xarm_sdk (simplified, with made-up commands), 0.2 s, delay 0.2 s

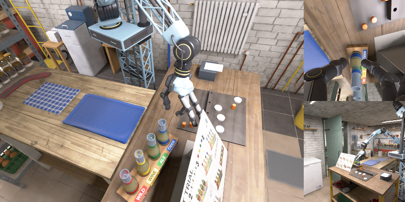R 343 735 184, 28 -1 -96, 1 100 -1, 33, tips 0 -30 176, 30 125 157, 0 27 178, -30 124 157. Base. Camera 742 1009 776, -47 -48 -74, -65 76 -8
arm.set_servo_cartesian([342.7, 734.6, 183.9, -179.5, 16.1, 179.8])
arm.set_gripper_position(186)
arm.move_thumb(0.0, -29.6, 175.9)
arm.move_index(30.3, 124.6, 156.9)
arm.move_middle(0.0, 27.1, 178.3)
arm.move_ring(-30.3, 124.5, 156.5)
base.move(0.0, 0.0, 0.0)

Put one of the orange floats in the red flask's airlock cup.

arm.set_servo_cartesian([295.5, 767.1, 104.1, -179.6, 16.0, 166.3])
arm.move_thumb(0.0, -29.3, 175.6)
arm.move_index(30.3, 125.3, 156.7)
arm.move_middle(0.0, 27.5, 178.4)
arm.move_ring(-30.3, 124.5, 157.2)
base.move(-0.1, 0.0, 0.0)
